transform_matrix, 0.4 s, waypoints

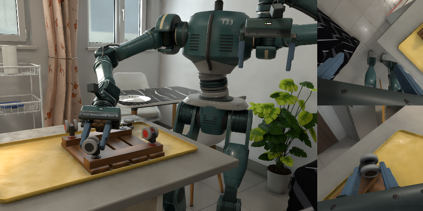R 694 -151 69, 79 31 -53, 38 -93 1, 41. L 442 231 285, 0 0 -100, 0 -100 0, 110. Base. Camera 1244 280 332, -89 -40 -22, -41 91 3
right matrix: 0.485 0.375 0.790 0.694 0.210 -0.927 0.312 -0.151 0.849 0.014 -0.529 0.069; gripper: 0.041
left matrix: 1.000 0.001 -0.001 0.442 0.001 -1.000 0.000 0.231 -0.001 0.000 -1.000 0.285; gripper: 0.110
base: 0.000 0.000 0.000

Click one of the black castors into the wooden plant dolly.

right matrix: 0.492 0.376 0.786 0.694 0.214 -0.927 0.309 -0.151 0.844 0.016 -0.536 0.068; gripper: 0.052
left matrix: 1.000 0.001 0.000 0.442 0.001 -1.000 0.000 0.231 0.000 0.000 -1.000 0.285
